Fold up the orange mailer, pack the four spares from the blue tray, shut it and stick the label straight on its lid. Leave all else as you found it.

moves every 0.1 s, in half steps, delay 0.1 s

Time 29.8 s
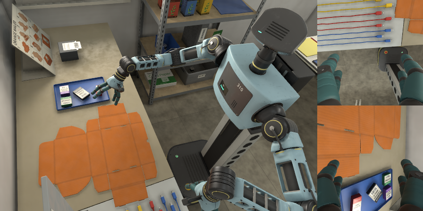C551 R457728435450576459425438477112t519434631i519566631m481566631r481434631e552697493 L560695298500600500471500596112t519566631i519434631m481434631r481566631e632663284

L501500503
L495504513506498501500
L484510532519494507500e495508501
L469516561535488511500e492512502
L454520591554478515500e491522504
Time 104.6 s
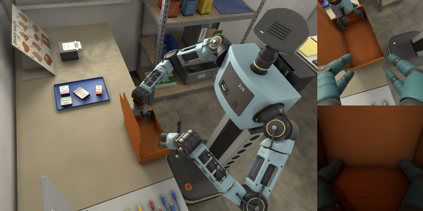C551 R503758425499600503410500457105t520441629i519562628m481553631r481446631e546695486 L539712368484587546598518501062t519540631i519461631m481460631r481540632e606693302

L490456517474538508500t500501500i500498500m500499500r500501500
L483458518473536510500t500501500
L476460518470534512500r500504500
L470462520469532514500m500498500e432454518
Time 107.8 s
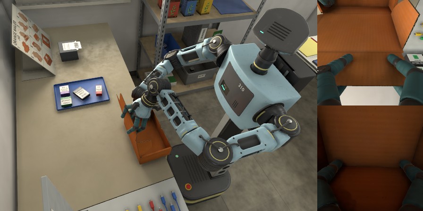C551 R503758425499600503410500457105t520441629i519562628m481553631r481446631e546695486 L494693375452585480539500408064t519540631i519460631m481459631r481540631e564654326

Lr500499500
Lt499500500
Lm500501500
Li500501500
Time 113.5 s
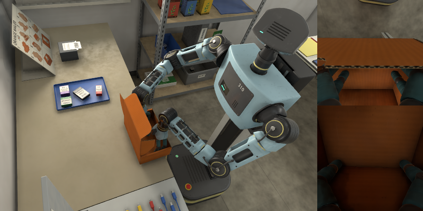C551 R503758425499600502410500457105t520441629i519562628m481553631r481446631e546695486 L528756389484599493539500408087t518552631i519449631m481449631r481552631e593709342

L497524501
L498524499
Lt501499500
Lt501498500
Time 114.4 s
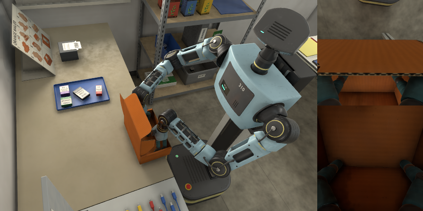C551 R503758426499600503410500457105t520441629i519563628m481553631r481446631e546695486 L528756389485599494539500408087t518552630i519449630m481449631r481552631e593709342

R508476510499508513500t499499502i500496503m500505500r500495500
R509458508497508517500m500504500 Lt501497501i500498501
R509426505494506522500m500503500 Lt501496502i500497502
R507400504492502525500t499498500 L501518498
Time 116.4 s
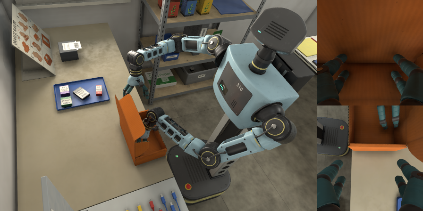C551 R498729441507592462408491461101t518441631i519559631m481559631r481441631e554683509 L497753385457588482538500408086t519551631i519449631m481448631r481552631e580700349

L450500478
L459500479500502500500
L496498484503502490500
L538494490509500480500
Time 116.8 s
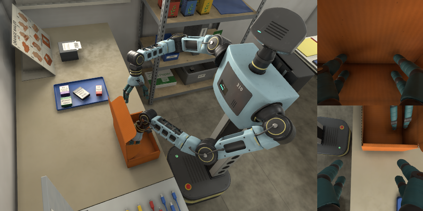C551 R498729441507592462408491461101t518441631i519559631m481559631r481441631e554683509 L489754383457589482538500407086t519551631i519449631m481448631r481552631e577697351

L571494493512500472500
L586494495515500467500
L590496497514500464500
L587496498513500466500
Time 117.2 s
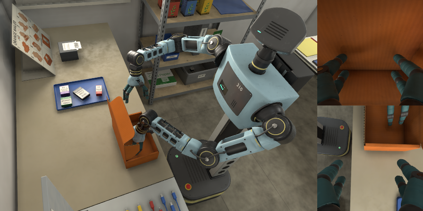C551 R498729441507592462408491461101t518441631i519559631m481559631r481441631e554683509 L497753381468594487537500407086t519551631i519449631m481448631r481552631e579699347

L564506498510500476500
L538516499
L517524498502500492500
L507526500
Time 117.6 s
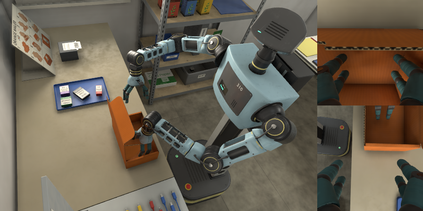C551 R498729441507592462408491461101t518441631i519559631m481559631r481441631e554683509 L508754381482598493537500407086t519551631i519449631m481448631r481552631e583702344

L503526499
L503524499
L504524498
hold
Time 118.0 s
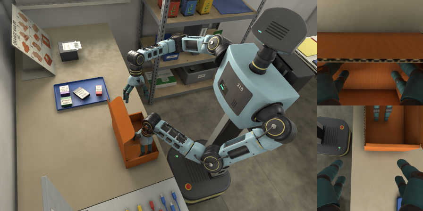C551 R498729441507592462408491461101t518441631i519559631m481559631r481441631e554683509 L509756381484599494537500407086t519552631i519450631m481448631r481552631e583702345

Li500498500
hold
Lt500499501
hold
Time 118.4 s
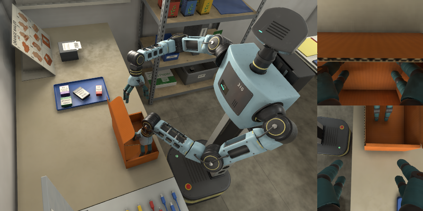C551 R498729441507592462408491461101t518441631i519559631m481559631r481441631e553683509 L509756382485599494537500407086t518552631i519450630m481448631r481552631e582702345

Lt500498501i500497501
hold
hold
R499498497 Li500496501
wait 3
R460502493492510490500 Lt501498501
R421504489482518483500
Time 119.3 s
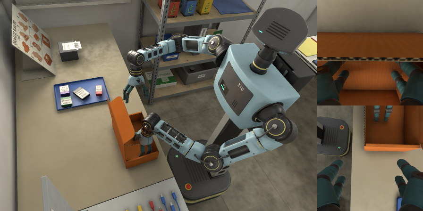C551 R498729441507592462408491461101t518441631i519559631m481559631r481441631e553683509 L509756381485599495537501407086t518552631i519449631m481448631r481552631e582702345

R389506484476522477500 Li500495500
R378504482476520477500
R376498479482506483500 Lt500498501
R382490473491490492500
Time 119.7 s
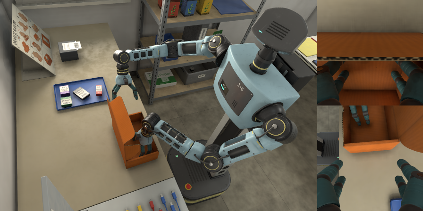C551 R478729438515585449404500472101t518441631i519559631m481559631r481441631e541685493 L509756381485599494537500407086t519552631i519449631m481448631r481552631e582702345

R425484454497486498500
R481482433
R544490449495502501500e522526529 Lt500497501
R589500482483512497500 Li500495500
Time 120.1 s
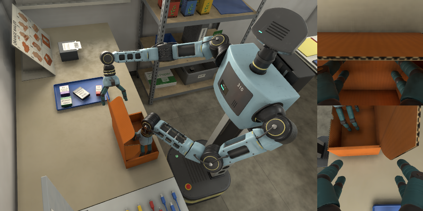C551 R470727431520583448406501466101t518441631i519559631m481559631r481441631e533679480 L509756381485599494537500407086t519552631i519449631m481448631r481552631e582702345

R615504505473512491500 Li500495500
R621504503466510487500 Lt500498501i500495500
R604502465471512490500i500499500
R581502425482518494500
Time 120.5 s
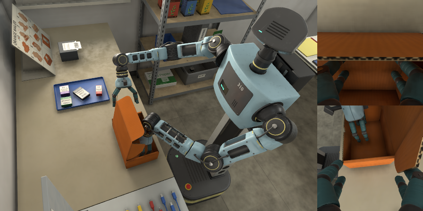C551 R487727430518575436404500473107t518441631i519564630m481559631r481441631e545688495 L509756381485599494537500407086t519552631i519449631m481448631r481552631e582702345

R547504388490528497500i500493502 Li500494500
R512508373497536498500i500493502
R472510373498540499500i500493502
R442508381498538499500 Li500494499
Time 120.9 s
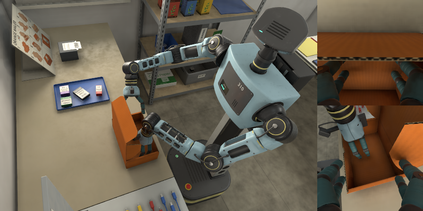C551 R494728414508571430401500489103t518441631i519561631m481559631r481441631e552694497 L509756381485599494537500407086t518552631i519449632m481448631r481552631e582701345

R444506414499528502500i500496501
R463504453i500499500 Lt500498500i500494499
R500500504499498502500i500502499
R531498546500480500500i500506499
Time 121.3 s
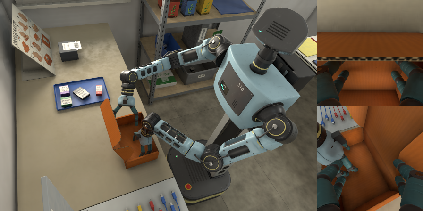C551 R486729401497571429400500504094t518441631i519551633m481559631r481441631e548696486 L509756381485599494537500407087t518551631i519448631m481448631r481552631e582701345

R540498579502468501500i500508498
R536500597504462500500i500509498 Li500495500
R518500608507460500500i500508498 Lt501499501
R501500609509460501500i500506499
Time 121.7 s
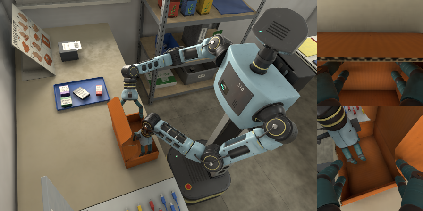C551 R492729413508571431401500488100t518441631i519557631m481559631r481441631e550695493 L509756381485599494537500407087t518551631i519448631m481448631r481552631e582701345

R494500587509468501500i500505499
R495500553i500500501 Li500495500
Ri500498501
Lt500499501i500495500
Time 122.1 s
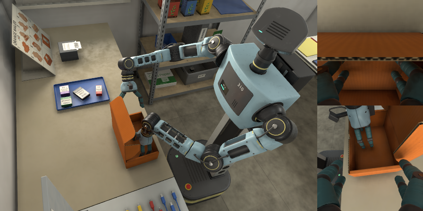C551 R492729426519574435404500472104t518441631i519561631m481559631r481441631e549691497 L509756381485599494537500407087t519551631i519448631m481448631r481552631e582701345

Ri500498500
hold
hold
hold
R498502499 Li500495500
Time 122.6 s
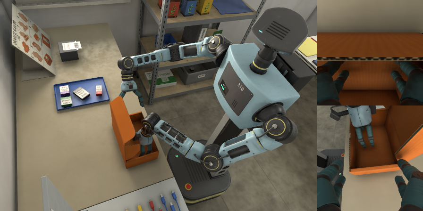C551 R492729426519574436404500472102t518441631i519559631m481559631r481441631e549691497 L509756381485599494537500407087t519551631i519448631m481448631r481552631e582701345

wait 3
R493496540 L504496498
R484490579t500506500i500494500m500495500r500505500 L504466498t500499500
R483488608502500501500t500512500i500488500m500489500r500511500 L504432500i500496500
R489486610506500501500t500512500i500488500m500489500r500511500 L508400502t500501500i500502500
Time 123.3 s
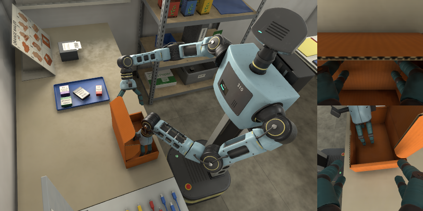C551 R491729431519575436404500472100t518442631i519558631m481558631r481441631e550690499 L509756381486599494537500407089t519550632i519445631m481448631r481552631e582702345

R502492592519500507500t500504500i500495500m500490500r500510500 L512382503t500501500i500504500
R508498570532502509500t500504500i500495500m500496500r500504500 L514376499
R511504553541502510500m500496500r500504500 L520388489503492499500
R514508548544502512500t500505500i500493500m500495500r500505500 L530408476506486497500
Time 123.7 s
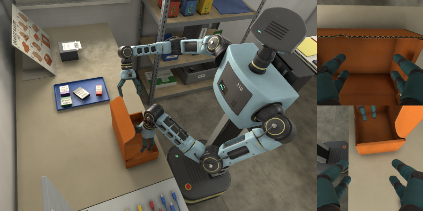C551 R489727447517580442404500472080t519452631i519548631m481547631r481453631e552685506 L510738382484598494537500407088t519551632i519447631m481448631r481552631e581700342

R518510545546500513500t500501500i500498500m500498500r500502500 L543438458510474494500
R519510546546500513500t500506500i500491500m500492500r500508500 L553462445514466492500e523510456
R520508544546500513500t500499500i500501500m500501500r500499500 L561478436515458490500e532510438
R520510544546502513500 L564486431518456489500e536504422
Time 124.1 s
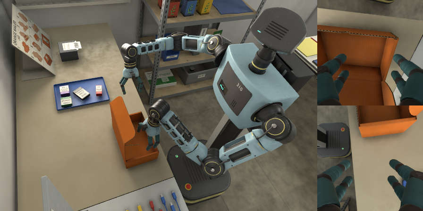C551 R492730457510594467404500473068t519458631i519542631m481542632r481458632e554680512 L517725376487599498550505414087t519551632i519448631m481448631r481552631e584700335

R519510543546502513500 L566488427518456489500e542498416
R519510543547502511500 L566490427519456488500e549494413
R520510544547502511500 L566490427518456489500e551488412
R519512546546502513500 L566490427519456488500e557482410
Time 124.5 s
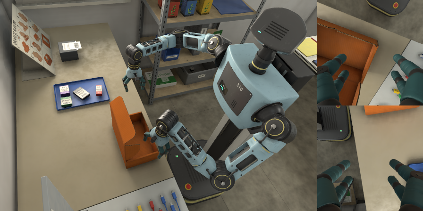C551 R494731463504599488403500474073t519455631i519544631m481545631r481455632e555678514 L526724366491599504568510427087t519551632i519448631m481448631r481552631e589701325

R520512544546500513500 L566490427519456488500e564476410
R520512544546500513500 L566490427519456488500e570466409
R519512543546500513500 L567490428518456489500e577458408
R519512543546502513500 L567490428519456491500e585450410
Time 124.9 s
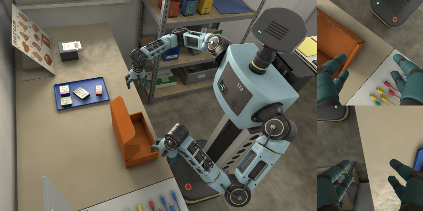C551 R497734472496599514403500475073t519455631i519545631m481545631r481455632e556676515 L536722354494599513584512447087t519551632i519448631m481448631r481552631e599697310

R519512543547502511500 L567488428519454491500e591452423
R520510542542502511500 L567488428520454489500
R514508531530502508500 L567488428520456489500
R509504517518500506500 L567490428520456489500
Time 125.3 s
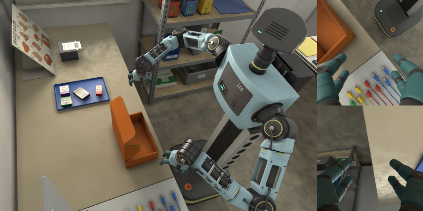C551 R499735479490592539403500476073t519455631i519545631m481545631r481455632e556677515 L546720343494597522595512471087t519551632i519448631m481448631r481552631e614690297

L565490429518456489500
L565490429518456489500
L566490430518456489500e605430478
L565490432518458489500e602440492
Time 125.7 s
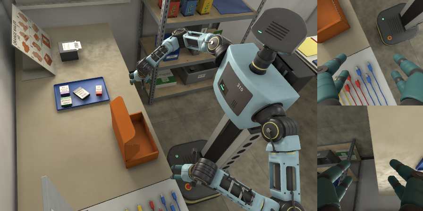C551 R500736482488588545403500476073t519455631i519545631m481545631r481455632e556678515 L556719331493595531600508497087t519551632i519448631m481448631r481552631e632681290

L564490433518458489500e596478514
L561490436517460491500
L547494451511470493500
hold
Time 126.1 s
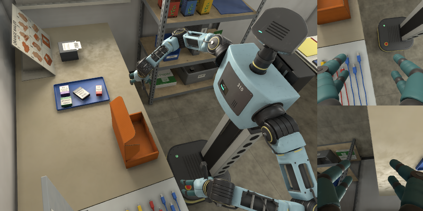C551 R500736482488588545403500476073t519455631i519545631m481545631r481455632e556678515 L566717321489591539598503521087t519551632i519448631m481448631r481552631e648675291

hold
hold
hold
hold
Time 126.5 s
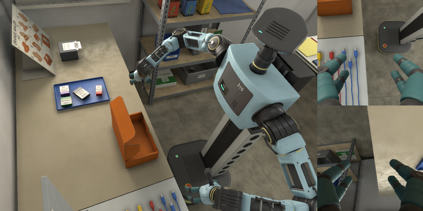C551 R500736482488588545403500476073t519455631i519545631m481545631r481455632e556678515 L569717317488591541596500529087t519551632i519448631m481448631r481552631e652678293

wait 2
R503498502 L506498501
L507496500
R503498502
R503498502 L504498500
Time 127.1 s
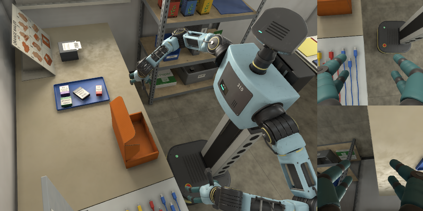C551 R500736482488588545403500476073t519455631i519545631m481545631r481455632e556678515 L570717317488591540596500529087t519551632i519448631m481448631r481552631e652678294

hold
hold
hold
B500496504
B501488512
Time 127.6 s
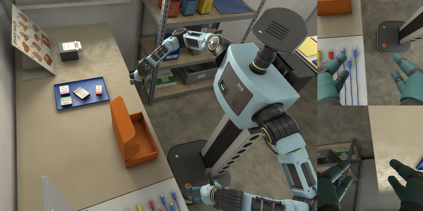C551 R501736482488588545403500476073t519455631i519545631m481545631r481455632e556677515 L570716317488591541596500529087t519551632i519448631m481448631r481552631e653678294

B502478523
B504468534
B505459543
B506451551
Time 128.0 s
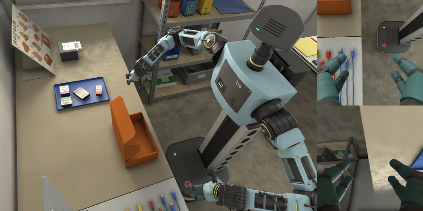C551 R494735481485588545405500470073t519455631i519545631m481545631r481455632e547677518 L573717321485591540594500535087t519551632i519448631m481448631r481552631e656678303

B507444558
B508439564
B508436568
B509433570
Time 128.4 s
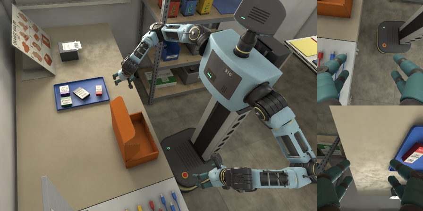C551 R471736478477588541412500452073t519455631i519545631m481545631r481455632e512677525 L580716337478591536585500552087t519551632i519448631m481448631r481552631e666678339

B510432571
B510433570
B509436568
B508440564
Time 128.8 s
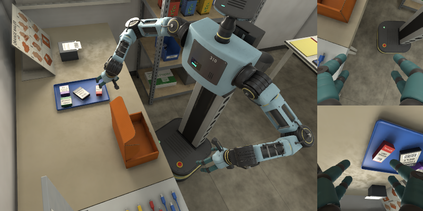C551 R450736472470588536423500437073t519455631i519545631m481545631r481455632e486678525 L583716352472591531574500567087t519551632i519448631m481448631r481552631e667678366

B507445558
B506452550
B504459542
B503468533
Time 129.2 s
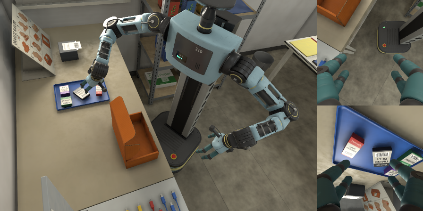C551 R431736461464588530435500424073t519455631i519545631m481545631r481455632e458678520 L583716367467591526562500579087t519551632i519448631m481448631r481552631e664678395

B502478523
B501489513
hold
hold
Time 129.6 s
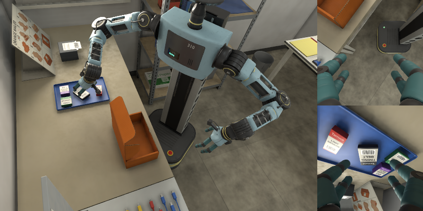C551 R424736456462588528441500420073t519455631i519545631m481545631r481455632e446677517 L583716374465591523556500583087t519551632i519448631m481448631r481552631e662678408

hold
hold
hold
hold
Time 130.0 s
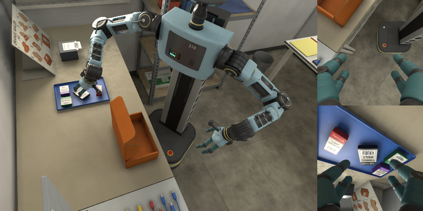C551 R425736456462588528441500419073t519455631i519545631m481545631r481455632e446677517 L584717373465591524556500583087t519551632i519448631m481448631r481552631e662678408

hold
hold
R482514519t500502500i500496500m500497500r500503500
R459530539t500506500i500491500m500492500r500508500
